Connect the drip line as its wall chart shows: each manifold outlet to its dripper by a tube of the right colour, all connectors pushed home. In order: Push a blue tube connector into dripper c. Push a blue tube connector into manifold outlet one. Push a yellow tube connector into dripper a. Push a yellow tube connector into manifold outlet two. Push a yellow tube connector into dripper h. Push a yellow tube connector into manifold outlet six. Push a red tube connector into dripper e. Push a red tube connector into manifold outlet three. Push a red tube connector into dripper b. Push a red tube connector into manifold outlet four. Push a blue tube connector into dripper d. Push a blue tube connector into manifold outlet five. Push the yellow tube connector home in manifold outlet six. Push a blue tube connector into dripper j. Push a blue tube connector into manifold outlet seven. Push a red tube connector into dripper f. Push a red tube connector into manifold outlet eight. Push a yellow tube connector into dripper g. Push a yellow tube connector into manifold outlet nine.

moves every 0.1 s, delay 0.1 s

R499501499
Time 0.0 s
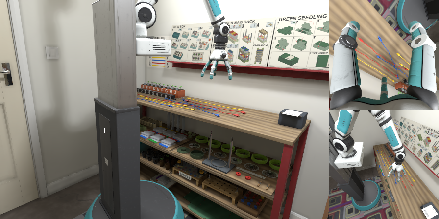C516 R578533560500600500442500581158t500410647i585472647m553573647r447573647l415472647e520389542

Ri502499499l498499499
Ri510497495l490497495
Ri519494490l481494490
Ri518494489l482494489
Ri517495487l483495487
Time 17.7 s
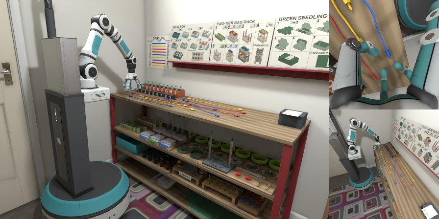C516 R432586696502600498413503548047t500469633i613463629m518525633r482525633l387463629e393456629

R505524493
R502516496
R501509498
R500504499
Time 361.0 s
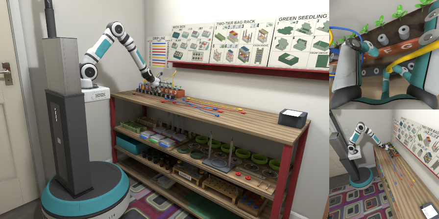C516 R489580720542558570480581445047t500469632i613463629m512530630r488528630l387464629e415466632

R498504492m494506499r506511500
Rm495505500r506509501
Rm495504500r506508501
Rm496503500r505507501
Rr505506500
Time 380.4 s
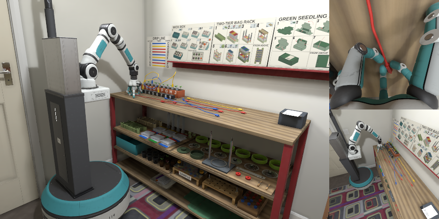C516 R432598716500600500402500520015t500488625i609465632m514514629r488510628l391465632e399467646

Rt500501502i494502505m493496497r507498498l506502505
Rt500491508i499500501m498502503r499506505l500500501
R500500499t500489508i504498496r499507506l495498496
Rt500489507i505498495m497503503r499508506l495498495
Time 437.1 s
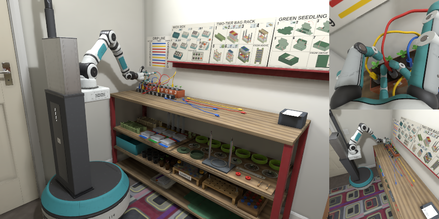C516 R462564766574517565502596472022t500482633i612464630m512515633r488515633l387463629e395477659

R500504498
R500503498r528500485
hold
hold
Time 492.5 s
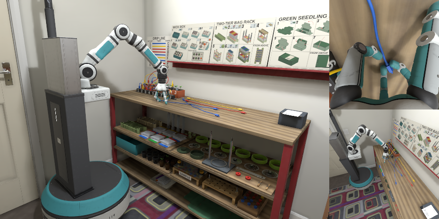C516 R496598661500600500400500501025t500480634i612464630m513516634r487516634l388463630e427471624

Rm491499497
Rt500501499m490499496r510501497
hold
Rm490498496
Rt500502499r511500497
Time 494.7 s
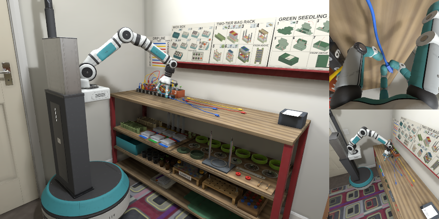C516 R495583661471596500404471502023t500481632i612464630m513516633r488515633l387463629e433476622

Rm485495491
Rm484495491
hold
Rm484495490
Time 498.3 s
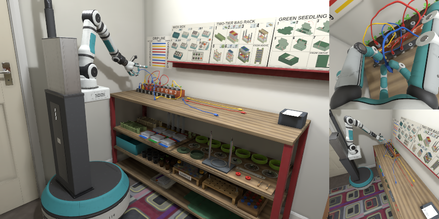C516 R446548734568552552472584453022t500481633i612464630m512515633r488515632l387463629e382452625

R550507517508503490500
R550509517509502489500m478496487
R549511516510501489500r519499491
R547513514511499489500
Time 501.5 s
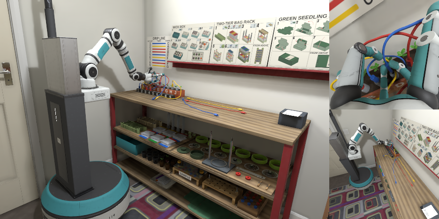C516 R483564749577518561497597476022t500481633i612464630m512515633r488515633l389463630e404474652

Rl497501497
R499504498t500500499m475496484
Rl495501496
Rl493501494
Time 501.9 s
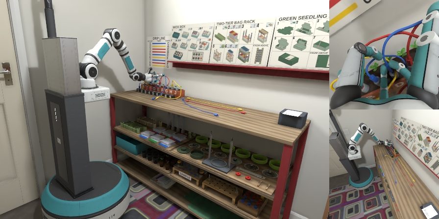C516 R483565749577518561497597476022t500481633i612464630m512515633r488515633l390463632e404474652

R500503498r524500488
Rl496501496
Rm475496483l497501496
Rl496501496
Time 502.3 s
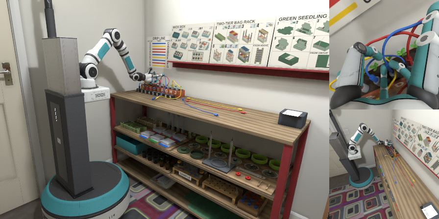C516 R483565749577518561497597476022t500481632i612464630m512515633r488515632l387464629e404474652

Rl496500495
Rt500500501l496500494
R500503498500500501500l496500494
R499503497498501503500l495499493
R499503496497501506500l494499492
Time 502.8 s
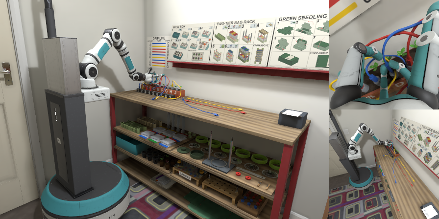C516 R483565749577518561496597476022t500481633i612464630m512515633r488515632l388465630e404474652

R499503496497501507500m474497483l494498491
R499504495497501508500r525500488l493498490
R498505495497500508500l493497490
R498506496497500507500l493498489
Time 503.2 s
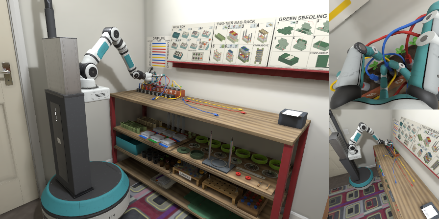C516 R483565748575529559485595472022t500481633i612464630m512515633r488515632l385463627e403471649

R498507497l494498490
R499507499l494498490
R501507500l495499491
R502507499l495499492
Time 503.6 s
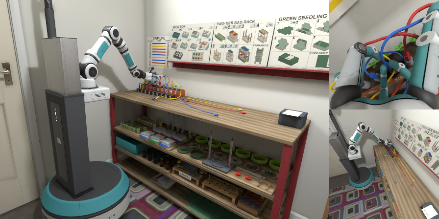C516 R482567748574533558481594471021t500481633i612464630m512514632r489514632l382461624e403471649

R502507496t500500499m473499484r525502489l496499492
R501507496m472499484r525503490l496500493
Rt500501499l496500493
R499506498m472501485r526505491l497500493
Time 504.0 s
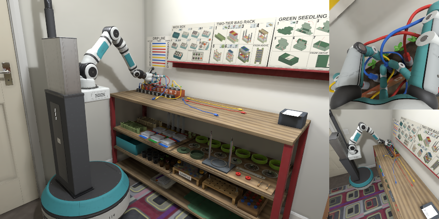C516 R483567748574534558481594471020t500481633i612464630m512513631r488512631l381461623e403471649

Rl497500494
Rr527506491l497500494
Rm472502486l497500494
Rr527507491l497500494
Rt500498500m474505487r525509492l497500494
R500504498t500493500m476509488r522513493l497500494
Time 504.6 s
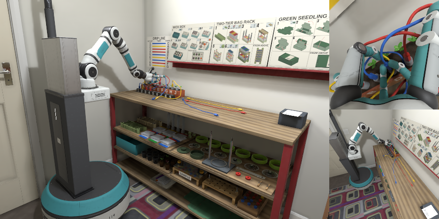C516 R483567748574534558481594471020t500481633i612464630m512513631r488513631l382461623e403471649

R500502498t500489499m479513488r519518493l497500494
R500501498t500489500m482516490r516521494l497500494
R499502497t500494500m483515491r515520495l497500494
Rm484512492r515518496l497500494
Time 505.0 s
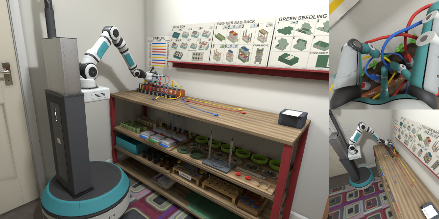C516 R483565748574533558481594471036t500471632i612464630m512521630r487521630l382462624e403471649

R499506497m483510493r515516497l497500494
Rm483509494r515515498l498499494
R498507496m484508495l498499494
Rm485507496r514513499l503500502
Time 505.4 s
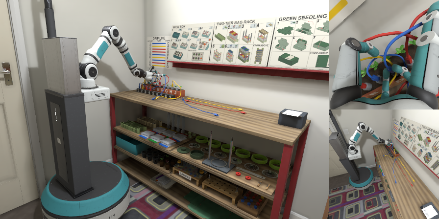C516 R483564749574533558481594471047t500469632i612464630m512529629r487529629l382462624e403470648

R498507495t500499501m485506497r513512500l505501505
Rr513511500
R499507496m486504498r512509500l501500501
Rm487503497r512508500
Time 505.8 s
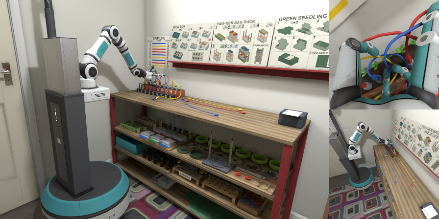C516 R483564748574533558481594471049t500468633i612464630m513530631r487531632l388464630e402470648

Rm488503497r511507500l497499497
Rm489502497r510507500
Rr509506500
Rt500500499m490501497r509506499l499500499
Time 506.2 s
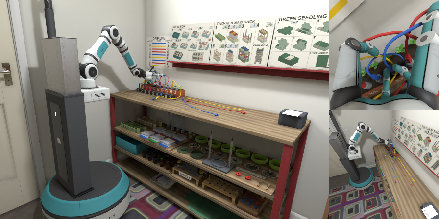C516 R483564748574534558481594471048t500468633i612464630m512529632r487530633l388463630e402470648

Rm491501497r508505499
Rm492501497r507505499
Rm493500498r506504500
Rl498499498
Rm494500498r505504500l497499497
Rm495500498r504503500
Rm496500498l499500498
Rm497500499r503503501
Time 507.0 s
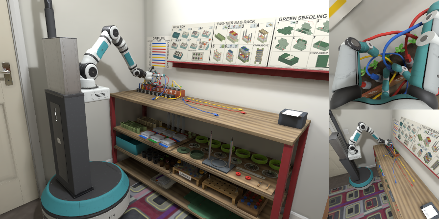C516 R483565748574534558481593470046t500468632i612464630m512528632r486528632l387463629e403470648

Rm498500499r502503500l498500498
Rm499500499r501502500l496500496
Rl496500495
Rm501500500r500502500l496500495
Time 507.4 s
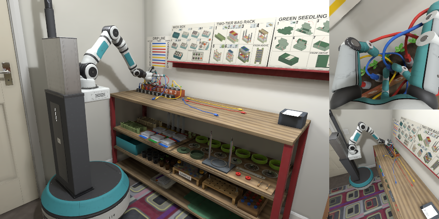C516 R483565748574534558480593470046t500468632i612464630m513527631r486528632l388463630e403470648

Rr499501501l496500495
Rm502500501l496499494
Rm504498501r498500501l495499493
Rm505498501l494499492
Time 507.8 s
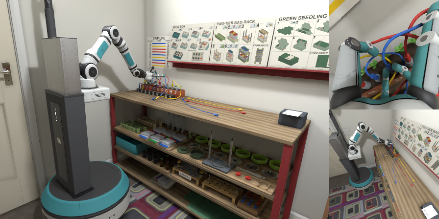C516 R483566748574534558480593470047t500468632i612464630m515526632r485528633l388463629e403470648

Rm504499501r496498500l494499492
R501499498499501502500m503500501r496498500l493499491
R502497499498502506500l493499491
R503493499497503511500r498499499l494499491
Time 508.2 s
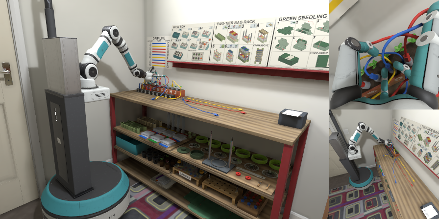C516 R483565748573537557477592469047t500468632i612464630m519525633r481526633l384463626e402469647

R504490499496503514500t500501501m499499500r500499500l499500498
R504491499497502513500t500504501m496496500r503497500l503500503
R503494499498501509500t500508501r504497500l504500504
R502498498499501505500t500508500m496496500r504496500
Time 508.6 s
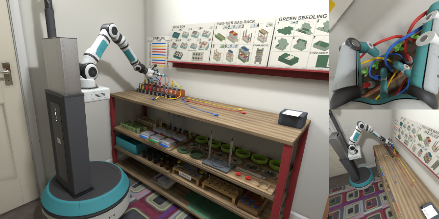C516 R484562748567552553460585467043t500471633i612464630m518523633r482524633l386463628e402467644

Rm496496499r503496499
Rr503495499
Rt500505497i500500499m497496497r503496497l501501501
Rt500501500i501500499m499499500r500499500l500501500
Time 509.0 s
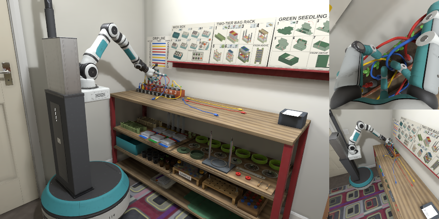C516 R484562748566554552457584466030t500478633i611464631m514518632r486519632l387463629e402466644

R499502497t500500499m499500500r501500500
R499505497t500504497i501500499m497496498r503496498l503501502
R499506497t500502501i503499497m499499501r501499501l499499499
R499507497t500503502m498497501r502497501l499499499
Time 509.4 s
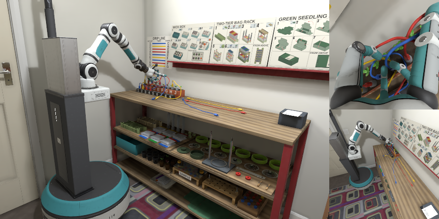C516 R484563748566554552457584466023t500481630i609465633m511516631r488517631l389464631e402467644

R499508497t500502502m498497502r501498502
R499508498t500504500r502496500
R499508498t500503500m498497500r503496500
R500508497t500505497i502499498m497497497r503498498l502501502
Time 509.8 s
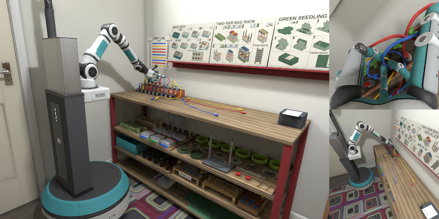C516 R483565748566554552457584466016t500485632i610464632m510512632r489512632l388463629e402467645

R500509498t500509493i499500501m493494494r506495495l506502505
R500510498t500500501i504499497m498502501r502502502l499500499
R500510498t500497503i503499497m499505503r501506504
R500512497t500499502i502500498m498505503r502505504l499500499
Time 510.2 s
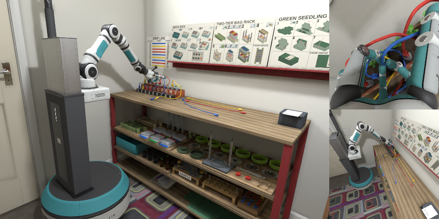C516 R483567748566554552457584467007t500488631i611464631m510506629r490506628l389464631e403468646

R500514497t500502499i498501502m497504502r502505503l505502504
R500515497t500502499i496501503m497505503
R500514498t500501500l504502504
R500513498i499500501r502508505l503502503
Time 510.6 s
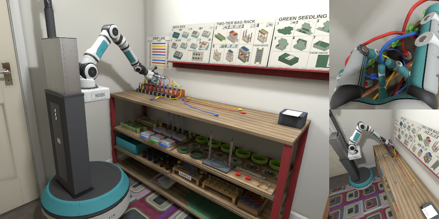C516 R483568748566554552457584467006t500488632i608465634m510503627r490503627l392464633e403469647

Ri498501502m498508505
Ri499501501r502508506l501502501
Ri502500499l499501500
Rt500499500m501506505r498506506
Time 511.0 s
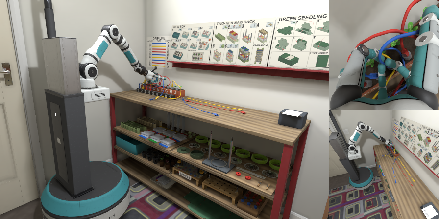C516 R483569748566554552457584467006t500488632i607465635m510503627r490503627l394464634e403469647

R501508498t500496500i503499497m503508505r497509505l498501499
R501506498t500490501i503499497m507514506r493514506l497500498
R501502498t500486500m509517505r491517505l496500496
R500499497t500488501i504499496m508517505l496500497
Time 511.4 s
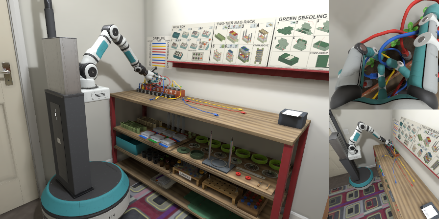C516 R483569748566555552457584467025t500478633i609464633m515512631r484513631l390463631e403469646

R500495498t500493500i505499495m503515502r498511502l496500496
R500495497i504499496m500512501r501506501l496500496
R500497497i504499495m499509500l495499495
R500497497t500497501m500503500r501500500l497499496
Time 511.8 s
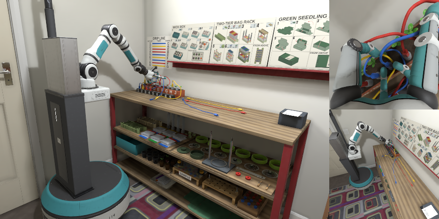C516 R483567747566554552457584466044t500471633i610464632m517528633r483523632l389464631e402468645

R499497497t500502498i502499498m497493498r504495498l499500499
R497497495t500505497i498501501m496490497r505494497l503501503
R493496491t500504497i495502504m497492498r503496498l506502505
R489495488t500501500i495502504m499497500r501499500l506502505
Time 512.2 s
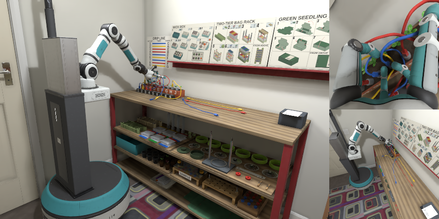C516 R481565746566554552457584467032t500474630i605466636m514520631r487518630l392465634e401466644

R484493483t500497502i505498496m503504502r496505502l495498495
R480491477t500496503i508497493m504505503l493498494
R476488472t500497502m504505503l493498494
R473487468
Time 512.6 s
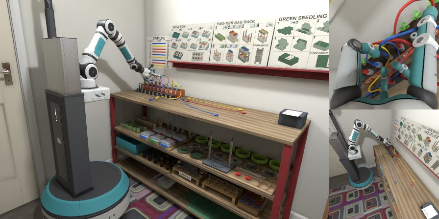C516 R472561738566554552458584467042t500471633i606465635m517524633r484522632l388464630e395459636

R472486466501501501500i503499497m501501500
R474486466502502502500t500501500m499499499
R478488471505506505500
R484491477510510509500i504499496
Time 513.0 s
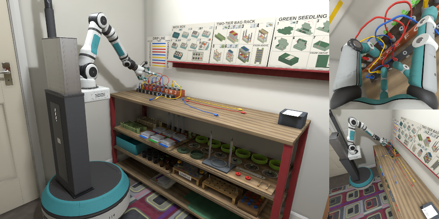C516 R460555724567554551453584472042t500471633i606466636m517524633r483523632l387463629e386452623

R491493484514515513500
R496495488517519516500m499499499
R499497488519521517500
R500497487520521517500
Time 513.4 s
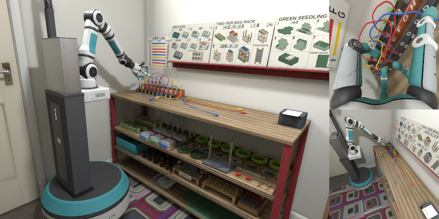C516 R457552719568556548433574508041t500471633i606466636m517523632r483523632l387463629e383450617

R501497487520522517500m500499500
R502498487519522517500
R502500486519522516500
R503500486519522515500
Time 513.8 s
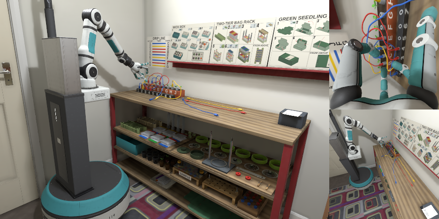C516 R458551713569559542428547550041t500471633i606466636m517522632r483523632l387463629e381449614

R503501486519523515500
R503501485518523515500
R504501485518523515500
R505501485519524514500
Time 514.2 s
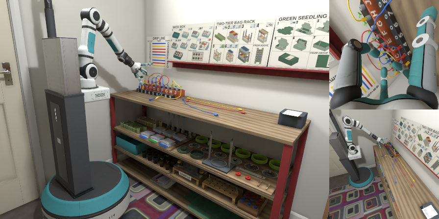C516 R458551708569563537442518579041t500471633i606466636m517522632r483523632l387463629e380448612

R505502485519524514500
R504502485518524513500
R504502485517525513500
R505503486518525513500
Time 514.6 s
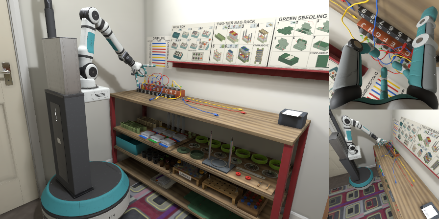C516 R460552702568567530475483595041t500471633i606466636m517522632r483523632l387463629e380448610

R505503486518525512500
R505503485517526512500
R505503485517526511500
R506503485517526511500
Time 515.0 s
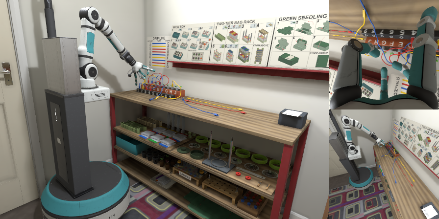C516 R462553695566572522522454586041t500471633i606466636m517522632r483523632l387463629e380448609

R506504485516527511500
R505504486516527510500
R505504486516527510500
R506504486516528510500
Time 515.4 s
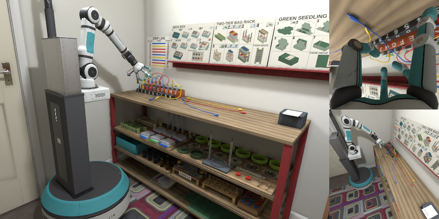C516 R464555689562577514560442555041t500471633i606466636m517522632r483523632l387463629e380448608

R506504486515528509500
R505505486515528509500
R505505486514529509500
R506505487514529509500
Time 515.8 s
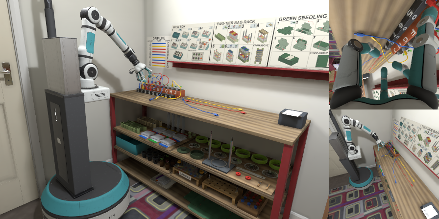C516 R466557683556583507582444509041t500471633i606466636m517522632r483523632l387463629e382448609

R506505487514529508500r501500500
R505506487513529508500
R506506487512529508500
R506506488512530508500
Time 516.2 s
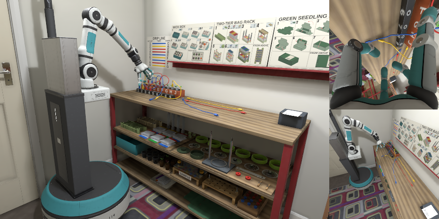C516 R468559678548588501581457462040t500471633i606466636m517522632r484523632l387463629e384448610

R505506488512530508500
R505506488511530508500
R506506488511530508500
R505507489510531508500
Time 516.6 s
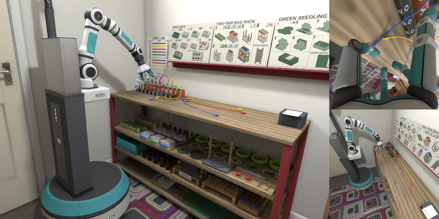C516 R470562674537593498558475422040t500471633i606466636m517522632r484523632l387463629e388449611

R505508490509531508500
R505508490509531508500
R505508490509531508500
R504508491508531508500
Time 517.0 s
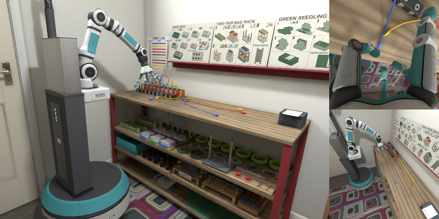C516 R471565670524597497516493402040t500471633i606466636m517522632r484523632l387463629e392450613

R504509492507531509500
R503509493507530509500
R503509494506529509500
R503508495505528509500
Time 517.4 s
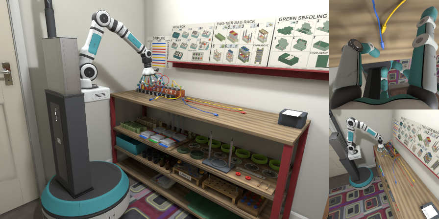C516 R472569667510600499471502404040t500471633i606466636m517522632r484523632l387463629e398452615

R502507497504521507500
R501505498503514504500
R500503498502507502500
hold
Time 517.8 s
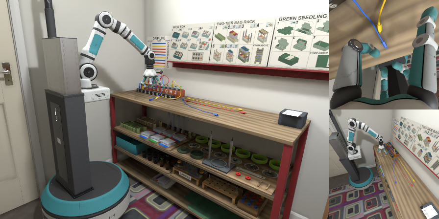C516 R472571667503600503449504414040t500471633i606466636m517522632r484523632l387463629e401453615

hold
hold
R501509501499497500500
R502518503499495501500
R503530505499492501500
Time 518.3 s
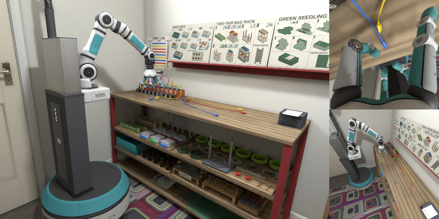C516 R472573667502600502451503413040t500471633i606466636m517522632r484523632l387463629e403455617

R503536506499489501500
R502532506499490501500
R501523504499493500500
R500512501
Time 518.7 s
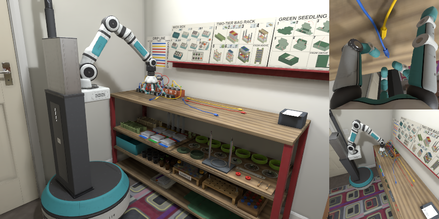C516 R474587670500600500463500407040t500471633i606466636m517522632r484523632l387463629e411460623

R500504499500499500500
hold
hold
R503504501501501500500
